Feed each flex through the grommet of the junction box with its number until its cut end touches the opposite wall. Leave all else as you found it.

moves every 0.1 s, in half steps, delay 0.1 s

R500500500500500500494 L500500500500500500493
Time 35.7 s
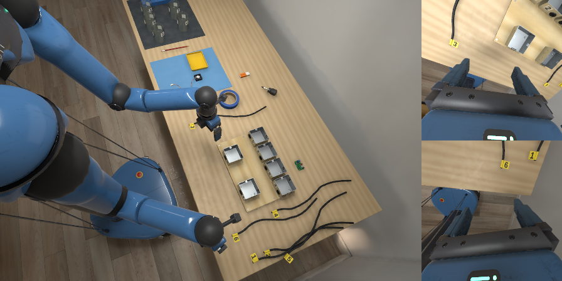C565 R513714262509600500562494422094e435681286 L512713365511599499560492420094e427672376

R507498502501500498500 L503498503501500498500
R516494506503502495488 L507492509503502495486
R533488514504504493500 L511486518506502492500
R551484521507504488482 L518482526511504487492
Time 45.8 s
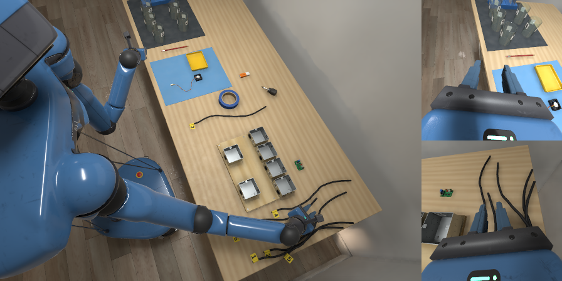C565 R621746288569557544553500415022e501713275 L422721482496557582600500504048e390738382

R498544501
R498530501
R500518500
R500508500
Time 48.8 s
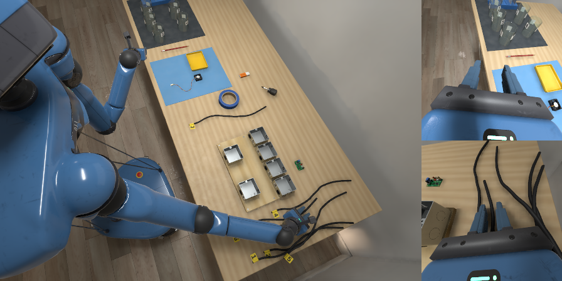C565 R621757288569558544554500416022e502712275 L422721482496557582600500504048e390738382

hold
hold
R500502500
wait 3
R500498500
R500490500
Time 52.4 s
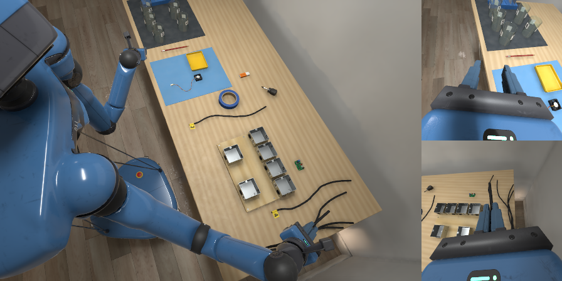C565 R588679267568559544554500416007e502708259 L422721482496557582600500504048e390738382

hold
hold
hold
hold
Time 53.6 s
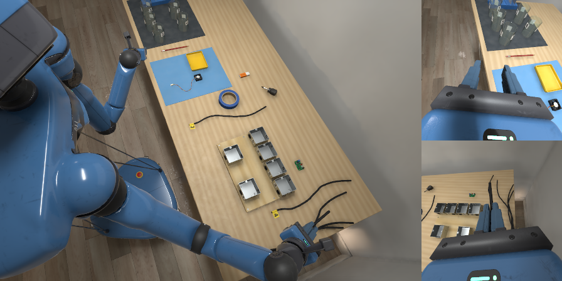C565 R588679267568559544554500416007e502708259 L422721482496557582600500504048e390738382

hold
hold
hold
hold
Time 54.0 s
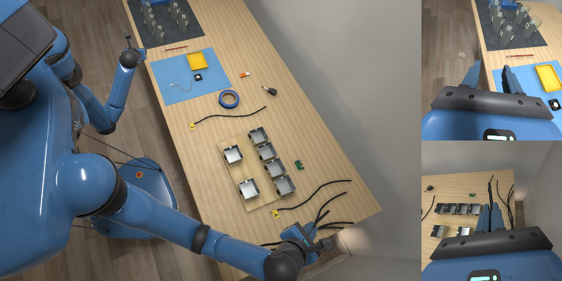C565 R588679267568559544554500416007e502708259 L422721482496557582600500504048e390738382

hold
hold
hold
hold
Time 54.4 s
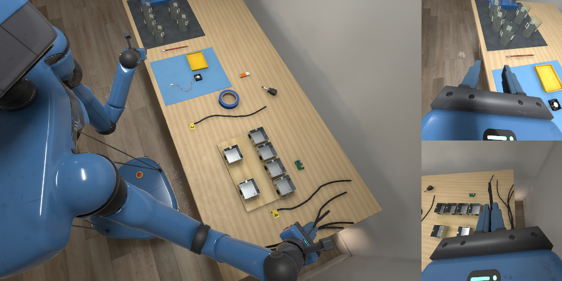C565 R588679267568559544554500416007e502708259 L422721482496557582600500504048e390738382

hold
hold
hold
hold
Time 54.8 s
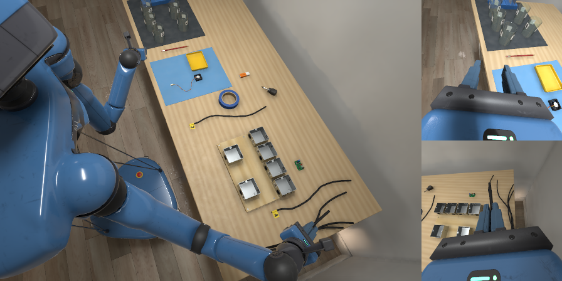C565 R588679267568559544554500416007e502708259 L422721482496557582600500504048e390738382

hold
hold
B499501503
B497503512
B493507525
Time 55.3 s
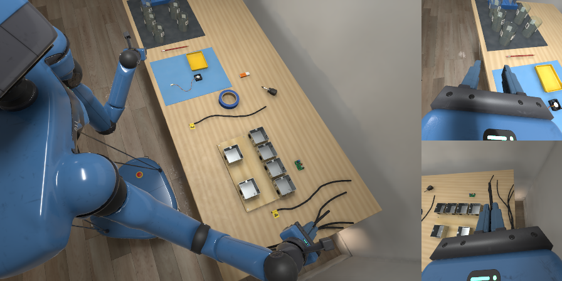C565 R588680268567559544555500416007e503708261 L420721482496557582600500505048e388738382

B489511539
B486514551
B484516559
B482517566
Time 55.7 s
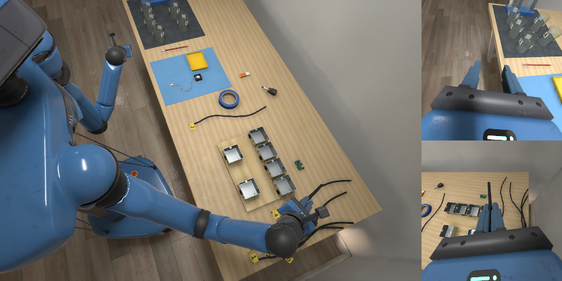C565 R587679296561559553565500424007e503708280 L392721486485557581598500518048e372738382

B480518571
B480518572
B481518569
B482516564
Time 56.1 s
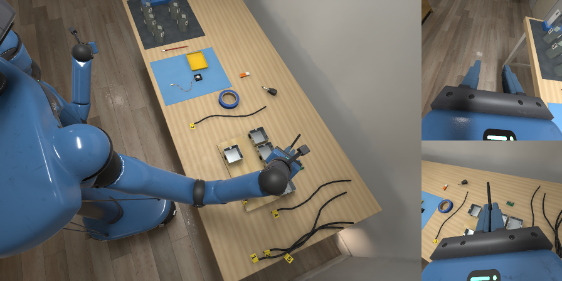C565 R577679340548559565580500440007e498708307 L346721484468557576592500539048e348738378

B484515557
B488512547
B491509534
B495505520
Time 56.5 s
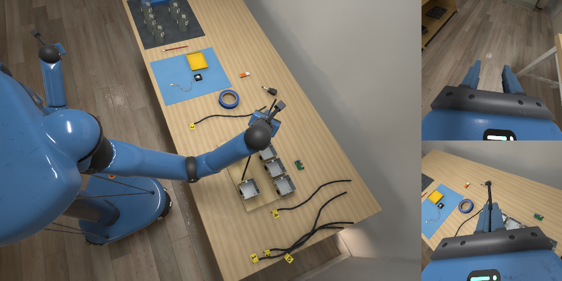C565 R562679371538559571589500454007e492708324 L312721476457557570585500553048e333738373

hold
hold
hold
hold
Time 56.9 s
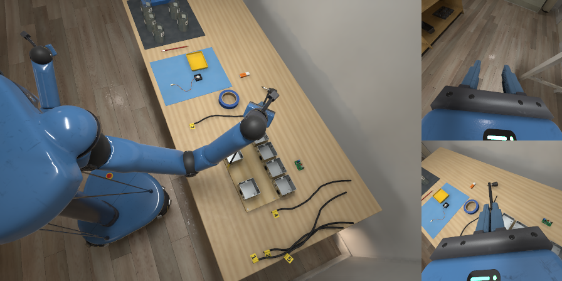C565 R561679375536559572590500456007e491708325 L308721474455557569583500555048e332738372

hold
hold
hold
hold
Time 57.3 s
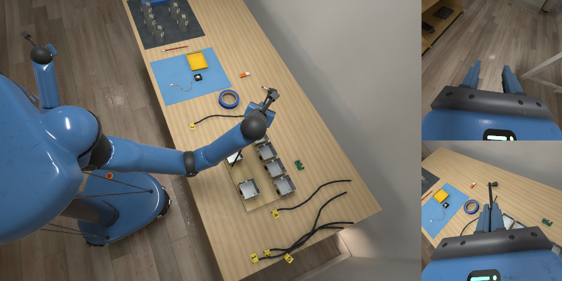C565 R561679375536559572590500456007e491708325 L308721474455557569583500555048e332738372

hold
hold
hold
hold
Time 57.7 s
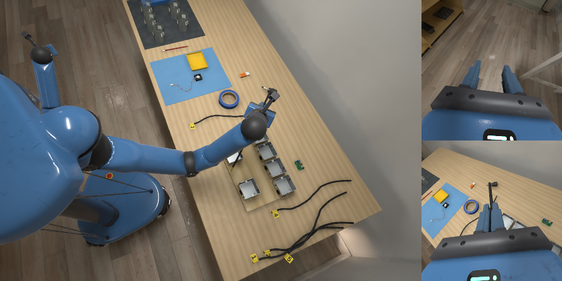C565 R561679375536559572590500456007e491708325 L308721474455557569583500555048e332738372

R499500498
R498500492500502500500
R495500483499506498500
R489498468498510494500
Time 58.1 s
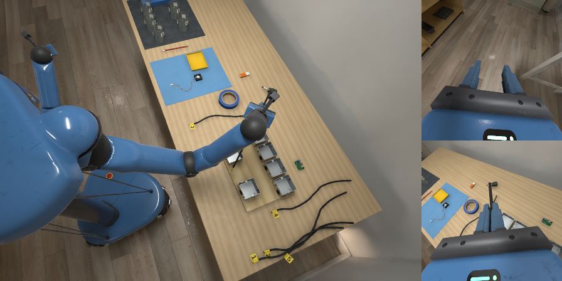C565 R561679374537559572589500455007e491709324 L308721474455557569583500555048e332738372

R485498454498516494500
R481498439498522492500
R477498425499524490500
R472498414499528488500
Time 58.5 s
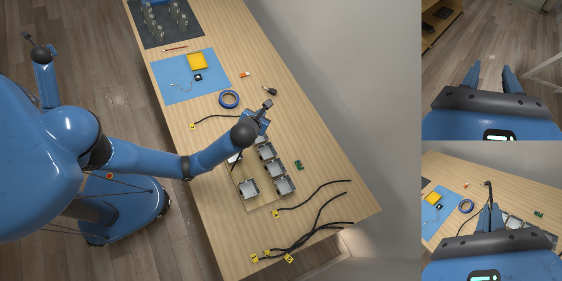C565 R557679363550557565582494443007e485715319 L308721474455557569583500555048e332738372

R470498407496532487500
R469498403496532487500
R469500403498532486500
R469508409499532490500
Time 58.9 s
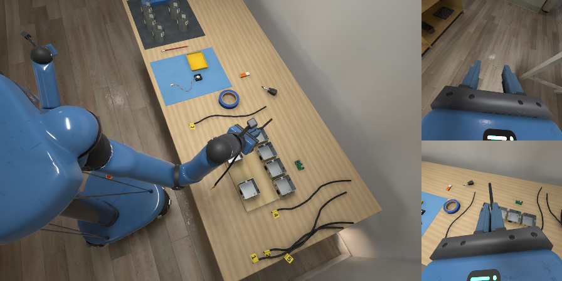C565 R550679342569552550565485425007e476722312 L308721474455557569583500555048e332738372

R469518419498528494500
R469536432499524498500
R468552444501522502500
R470570460504518507500
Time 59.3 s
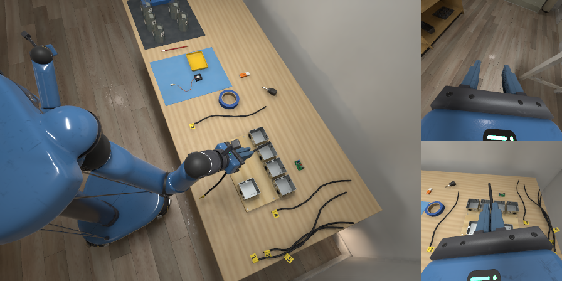C565 R543685325580549535548483414007e462730309 L308721474455557569583500555048e332738372

R470584473506514513500
R474594482506510515500
R482596488506508515500
R495594497506506513500
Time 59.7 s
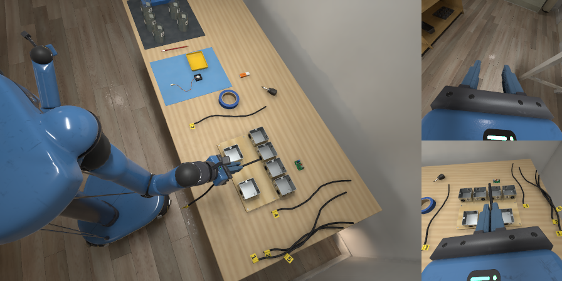C565 R537704319578555529540491409007e442736311 L308721474455557569583500555048e332738372

R510588506505504511500
R526582511502504508500
R537576515502504506500
R545566519
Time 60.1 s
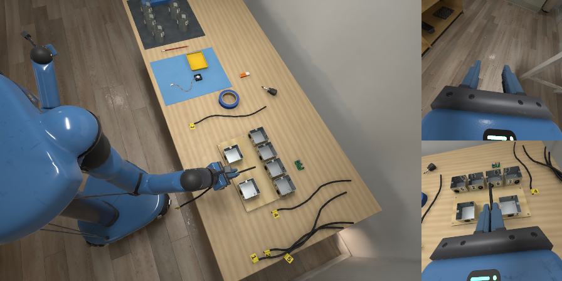C565 R541723321575560528538497407007e434738313 L308721474455557569583500555048e332738372

R549558520
R542552517
R533548514
R521542509
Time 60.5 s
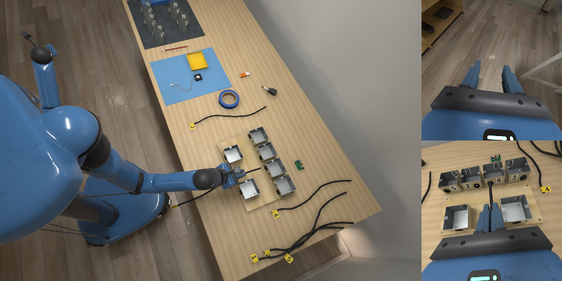C565 R550736325575560528537498407007e436738313 L308721474455557569583500555048e332738372

R514534505
R507526502
R502520501
R502514501
